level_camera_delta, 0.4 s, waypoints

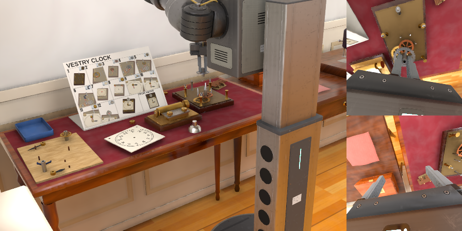R 383 510 1990, 0 100 0, -84 0 -54, 110. L 108 569 1857, 0 100 0, 100 0 5, 14. Base. Camera 738, -2 39 92, 100 5 0

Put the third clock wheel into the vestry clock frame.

R500500500 L537516529501500500486 B500500500
